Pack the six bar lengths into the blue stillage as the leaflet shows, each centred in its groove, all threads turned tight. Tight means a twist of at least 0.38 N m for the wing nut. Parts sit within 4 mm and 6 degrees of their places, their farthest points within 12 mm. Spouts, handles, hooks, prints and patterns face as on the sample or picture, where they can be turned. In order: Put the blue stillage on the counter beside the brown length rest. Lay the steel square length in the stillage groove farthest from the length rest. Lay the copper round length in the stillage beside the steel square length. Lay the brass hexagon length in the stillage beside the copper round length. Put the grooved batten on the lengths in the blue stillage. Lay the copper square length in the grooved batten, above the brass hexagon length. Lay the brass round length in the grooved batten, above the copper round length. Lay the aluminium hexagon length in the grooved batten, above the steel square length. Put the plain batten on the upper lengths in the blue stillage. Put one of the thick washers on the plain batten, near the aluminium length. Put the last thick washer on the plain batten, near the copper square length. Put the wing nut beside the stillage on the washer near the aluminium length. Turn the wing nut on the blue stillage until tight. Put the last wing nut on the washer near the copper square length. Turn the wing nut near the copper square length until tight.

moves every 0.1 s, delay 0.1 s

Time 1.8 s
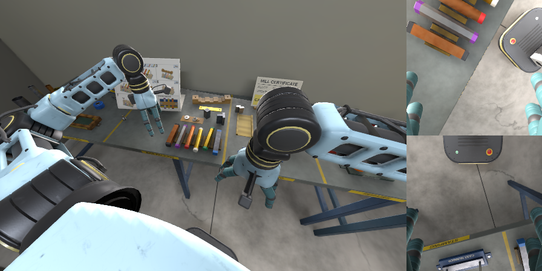C549 R525586286500600500413500549112t519434631i519566631m481566631r481434631e596542261 L453592352508600496522494403112t519566631i519434631m481434631r481566631e394561307 E529550

L511490499503526502500e507488511
L508490499503525502500e503488507
L505491499503523502500e503488506
L502491499502521502500e501488504
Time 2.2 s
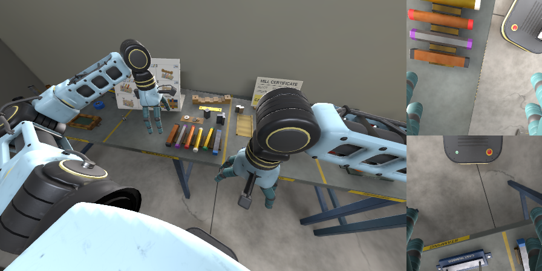C549 R525586286500600500413500549112t519434631i519566631m481566631r481434631e596543261 L457589353505600497491498400112t519566631i519434631m481434631r481566631e396558311 E529550

L500491499502519502500e500489503
L499492499502518502500e500491502
L498493498502516502500e499492501
Re500500499 L497494498501513502500e500493500
